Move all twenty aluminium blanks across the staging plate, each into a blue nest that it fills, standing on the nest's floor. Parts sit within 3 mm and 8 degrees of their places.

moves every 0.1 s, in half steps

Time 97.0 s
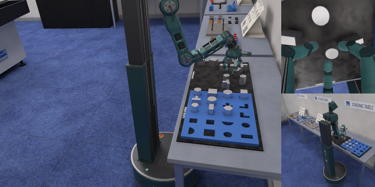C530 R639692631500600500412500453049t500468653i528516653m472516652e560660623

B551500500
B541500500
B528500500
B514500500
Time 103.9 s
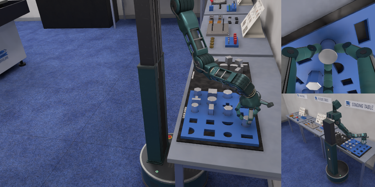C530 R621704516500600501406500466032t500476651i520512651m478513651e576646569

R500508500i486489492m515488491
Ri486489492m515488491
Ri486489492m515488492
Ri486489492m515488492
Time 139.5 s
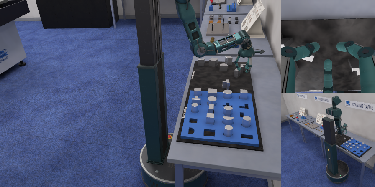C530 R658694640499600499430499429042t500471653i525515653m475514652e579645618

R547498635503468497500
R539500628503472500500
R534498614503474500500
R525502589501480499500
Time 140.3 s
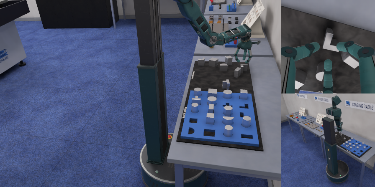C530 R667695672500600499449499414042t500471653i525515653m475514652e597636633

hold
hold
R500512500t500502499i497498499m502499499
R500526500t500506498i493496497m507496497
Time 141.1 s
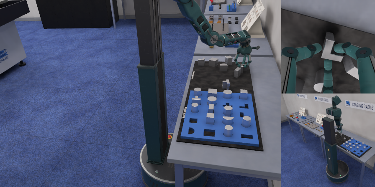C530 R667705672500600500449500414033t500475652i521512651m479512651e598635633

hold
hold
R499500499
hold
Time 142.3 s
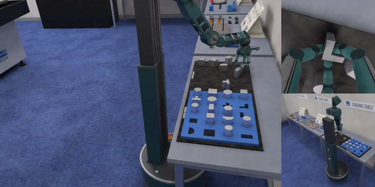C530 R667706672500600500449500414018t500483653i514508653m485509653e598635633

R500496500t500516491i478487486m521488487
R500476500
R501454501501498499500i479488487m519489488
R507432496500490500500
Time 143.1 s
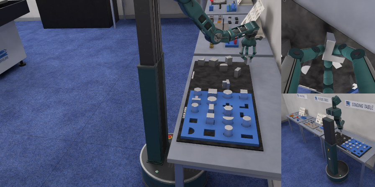C530 R672688665500600500484500401016t500484652i514508653m485508652e604631631

R522492418500412500500
R519496398499408493500
R522492387498410487500
R524490384494416480500
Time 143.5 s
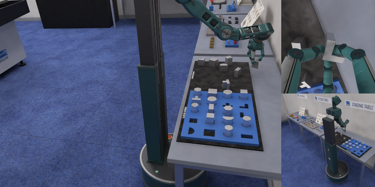C530 R677687643507600501548497413016t500484652i514508653m485508652e615623623

R530490384490424473500
R544490386484432465500
R557486388480438461500
R547488384473442465500
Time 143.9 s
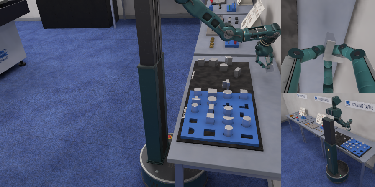C530 R687685619532595500580472447016t500484652i514508653m485508652e616622614

R530490375467444471500
R509494371463444481500
R492494371460444486500
R472496374459446496500
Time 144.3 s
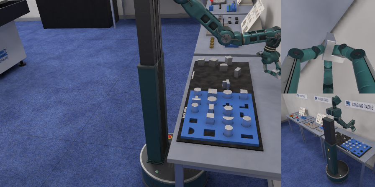C530 R688684592546588493588453493016t500484652i514508653m486508652e613625607

R456498379459446505500
R437502390463446514500
R416504403469448523500
R399504418476448533500
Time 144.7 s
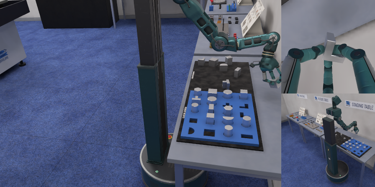C530 R673684569538592490587468538016t500484652i514508653m486508652e604631601

R389508430482448538500
R385512446489448540500m519490489
R386518459496448538500
R398542470499450533500
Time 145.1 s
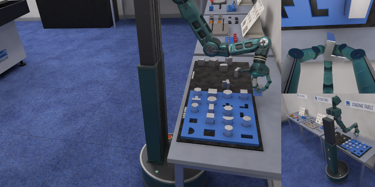C530 R648688558514599496571493571016t500484652i514508653m486508652e594637599

R412564475502452527500
R432564484502462521500
R452546492503474514500
R473524499501486507500
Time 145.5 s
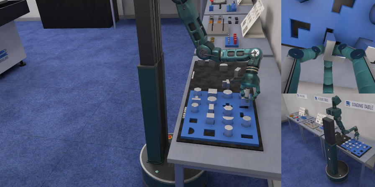C530 R634700555500600500551500586016t500484652i514508653m486508652e585641600

hold
hold
hold
R501500499
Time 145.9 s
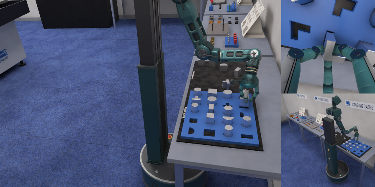C530 R634700555500600500551500586016t500484652i514508653m486508652e584642601

R500504497500502500500i479487486m519491489
R501506496500504500500
R500508497500504500500
R500510500i479487486m519491489
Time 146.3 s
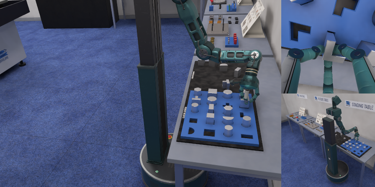C530 R634702555500600500552500585016t500484652i514508652m485508652e584642600

R500510500i479487486m519491489
R500510500i479487486m519491489
R500510500i480487486m519491489
R500512500i480487487m519491489
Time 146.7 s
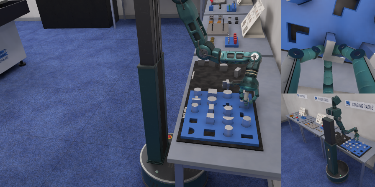C530 R634705555500600500552500585016t500484652i514508652m485508652e585641600

R500512500i480487487m519491489
R499512499i480487487m519491490
R499510499i480487487m519491490
Ri480487487m519491490
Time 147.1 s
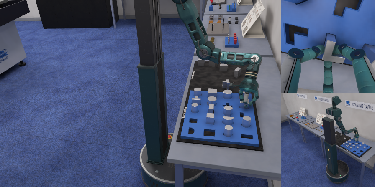C530 R634707555500600500552500585016t500484652i514508652m485508652e585641600

Ri480487487m519491489
Ri480487487m519491489
Ri480487487m519491489
Rt500510495i486491492m513494494
Rt500502499i497498499m503499499
R500492500t500499500i501500500m499500500
R500472500t500499500i501501500m499501500
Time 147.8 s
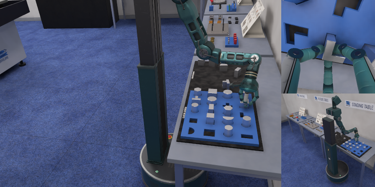C530 R634706555500600500553500585019t500482652i515509653m484509653e585641600

R501454501500496500500t500498500m499501500
R502442510500488500500t500498499i501501499m498501499
R504444524500476500500t500493500i506504500m494503500
R507468544500458500500t500493500i508504500m493504500
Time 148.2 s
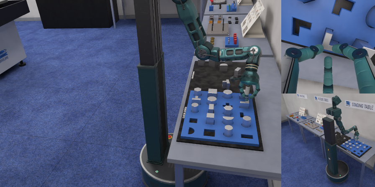C530 R635695557501600500544500590024t500479652i517510652m482510652e583642602

R512492562501440501500t500494501
R511500578501424501500
R508500589500416500500
R504502596500412500500
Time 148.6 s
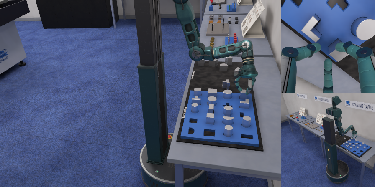C530 R637694573500600500493500600037t500474653i523513653m477513652e573646610

R498500599501412499500
R488500601501412499500
R480502601501412499500
R473502602501412499500
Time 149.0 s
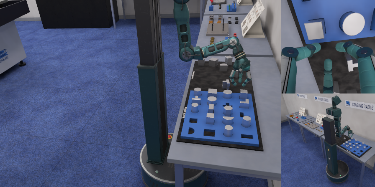C530 R634694595500600499433501574037t500473653i523513653m476514652e558648616

R466500598503416500500
R460500589503424500500
R462504572503436500500
R471508550503456500500
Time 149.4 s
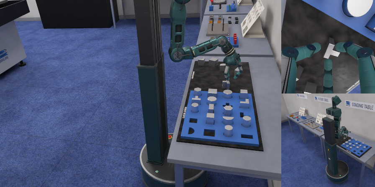C530 R627694613500600499404501527037t500473653i523513653m476514652e544648615

R480512528503474500500
R492508511
hold
hold
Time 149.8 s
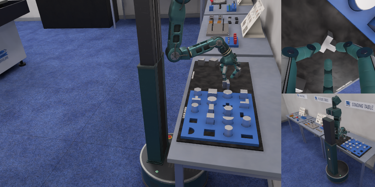C530 R624695617501600500401501515037t500473653i523513653m476514652e541647615

R501512501
R501526501
R500540500
R499544499
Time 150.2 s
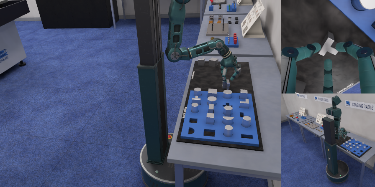C530 R624700617500600500401500515037t500473653i523513653m476514652e541647615

R500536500
R500524500500500500500
R500512500
R500504500
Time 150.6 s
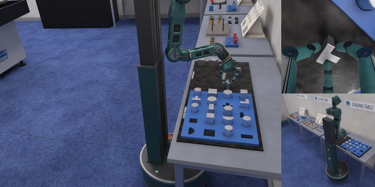C530 R624706617500600500401500515037t500473653i523513653m476514652e541647615

hold
hold
Rt500506500i495497500m505497500
Rt500512500i490494500m510494500
Rt500512500i489494500m510494500
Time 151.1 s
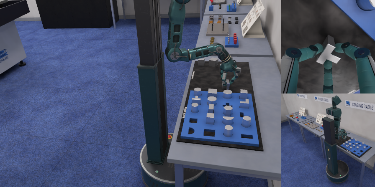C530 R624706617500600500401500515025t500480653i518510653m482511653e541647615

Rt500503499i495497499m505497499
Rt500505496i494496495m506497496
Rt500511493i487492491m513492491
Rt500517491i484490489m516490489
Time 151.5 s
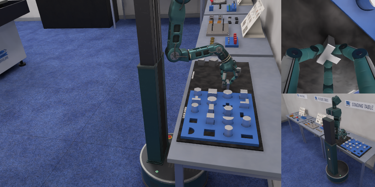C530 R624706617500600500401500515019t500480652i514508651m485508651e541647615

Ri486491491m515491491
R500486500t500518492i485491492m515491492
R500466500i486491492m514491492
R501444493500504500500i486491492m514490492
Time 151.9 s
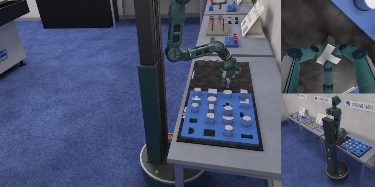C530 R624702617500600500401500516018t500481652i514508651m486508651e541647615

R504424482500514500500t500517492i486490492m514490492
R508428460500532500500i486490492m514490492
R509448436501552501500i486490492m514490492
R506470414500568503500i486490491m514489491
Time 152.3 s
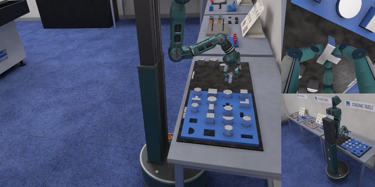C530 R626689607500600501410500543018t500481652i514508651m486508651e545648616

R499488398499582501500i487490491m514489491
R489498391499588501500t500517491i487490492m514489491
R478500391499590501500i487489492m514489491
R468500396499592501500i487489492m513489491
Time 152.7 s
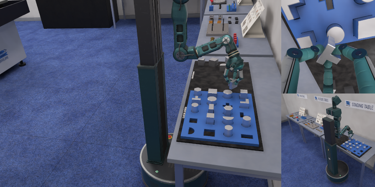C530 R623688584500600501454499589018t500481652i514508651m486508651e552649616

R458502403497592500500i487489492m513488491
R455520414497586500500i487489492m513488491
R454548427499578501500i487489492m513488491
R461560445497560503500i488489492m513488491
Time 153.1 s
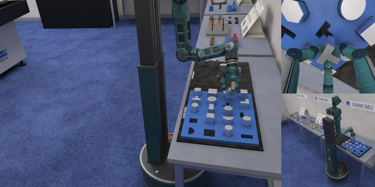C530 R613695567501600501513499599018t500481652i514508651m486508651e558648614

R471552466497540503500i488488492m513488491
R484532482499522501500i488488492m512488491
R494514494i488488492m512487491
Ri488488492m512487492
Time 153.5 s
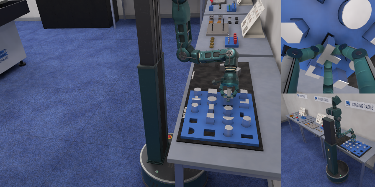C530 R611701563500600500527500596018t500481652i514508651m486508651e558648613

R499500501499500501500i488488492m512487492
R500498500t500518491i489488492m512487492
Ri489488492m512487492
R500500500497500500500i489488493m512487492
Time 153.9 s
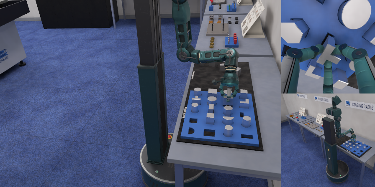C530 R611701563500600500527500596018t500481652i514508651m486508651e559648613

R499506499496500501500i489488493m512487492
R499508499496500501500i489488493m511487492
R500510500i489487493m511487492
R499510501i489487493m511487492
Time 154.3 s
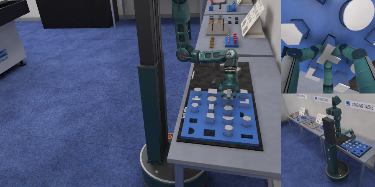C530 R610703563499600497527503596018t500481652i514508651m486508651e558648614

R499512499i489487493m511486492
R499510499i490487492m511486492
R500510500i490487492m511486492
R500510500i490487492m511486492
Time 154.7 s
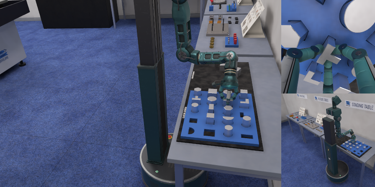C530 R610705563499600497527503596018t500481652i514508651m486508651e558648614

R500510500i490487493m510486492
R500510500i490487493m510486492
R500508500i491487493m510486492
Ri491487493m510486492
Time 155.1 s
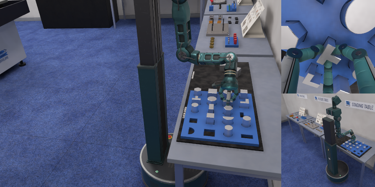C530 R610707563499600497527503596018t500481652i514508651m486508651e558648614

Ri491487493m510486492
Rt500518490i491487493m510486492
Rt500518491i490489494m510488493
Rt500509496i496494497m505494497
Rt500499500i499500500m500500501
R499486499501500499500t500499500i501500500m499500500
